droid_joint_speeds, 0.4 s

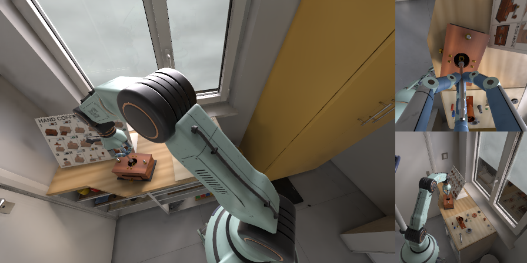R joints -33 38 79 -3 60 83, 492 316 191, -1 0 -100, 66 -75 0, 2, tips 0 -9 146, 9 5 146, -7 4 146. Torso joints 314. Base. Camera 37 173 733, 57 -31 -76, -48 -88 0

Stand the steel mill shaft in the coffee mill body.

[0.01, 0.08, 0.04, 0.00, -0.13, 0.03, 1.00, 0.000, 0.000, 0.000, 0.000, 0.000, 0.000, 0.000, 0.000, 0.000, 0.000, 0.000, 0.000, 0.000]
